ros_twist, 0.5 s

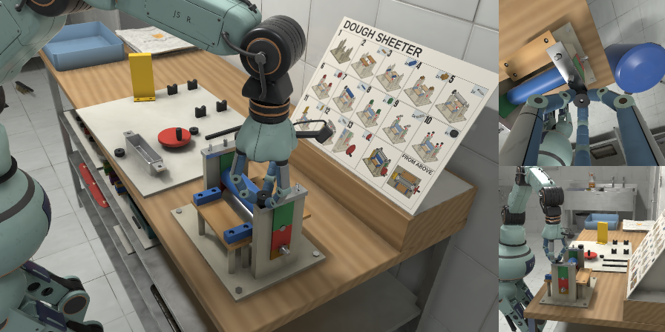R 361 -494 202, -1 1 -100, -84 -55 0, 19, tips 0 -18 146, 16 8 146, -13 10 146. Base. Camera 13 -978 660, 46 69 -56, 84 -54 2

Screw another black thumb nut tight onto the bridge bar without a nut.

twist: {linear: {x: 0.000, y: 0.001, z: 0.000}, angular: {x: 0.00, y: 0.01, z: -0.59}}
gripper: {position: 0.004}
thumb: {thumb_x: 0.000, thumb_y: 0.000, thumb_z: 0.000}
index: {index_x: -0.001, index_y: 0.005, index_z: 0.001}
middle: {middle_x: -0.004, middle_y: -0.006, middle_z: 0.000}
cmd_vel: {linear: {x: 0.000, y: 0.000}, angular: {z: 0.000}}
